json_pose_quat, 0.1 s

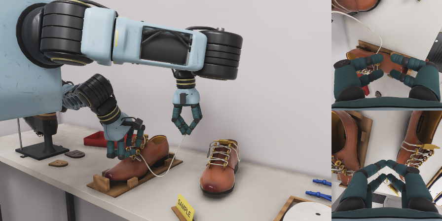R 511 -187 169, 6 1 -100, 34 -94 1, 0, tips 19 -7 130, 19 6 130, -19 8 132, -19 -8 132. L 329 -120 130, 53 -3 -85, -84 -11 -53, 11, tips 19 14 109, 19 -14 109, -19 -14 109, -19 14 109. Base. Camera -231 -683 396, 77 61 -18, 62 -79 -2
{"right": {"position": [0.511, -0.187, 0.169], "rotation": [0.002, 0.984, 0.175, 0.032], "gripper": 0.000, "thumb": [0.019, -0.007, 0.130], "index": [0.019, 0.006, 0.130], "middle": [-0.019, 0.008, 0.132], "ring": [-0.019, -0.008, 0.132]}, "left": {"position": [0.329, -0.120, 0.130], "rotation": [0.175, -0.714, 0.643, -0.215], "gripper": 0.011, "thumb": [0.019, 0.014, 0.109], "index": [0.019, -0.014, 0.109], "middle": [-0.019, -0.014, 0.109], "ring": [-0.019, 0.014, 0.109]}, "base": [0.000, 0.000, 0.000]}

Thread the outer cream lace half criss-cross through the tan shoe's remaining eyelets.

{"right": {"position": [0.486, -0.160, 0.163], "rotation": [-0.001, 0.896, 0.443, 0.015], "thumb": [0.019, -0.004, 0.130], "index": [0.019, 0.003, 0.129], "middle": [-0.019, -0.001, 0.129], "ring": [-0.019, 0.000, 0.128]}, "left": {"position": [0.329, -0.121, 0.130], "rotation": [0.174, -0.717, 0.639, -0.219], "gripper": 0.012, "thumb": [0.019, 0.013, 0.109], "middle": [-0.019, -0.013, 0.109]}}
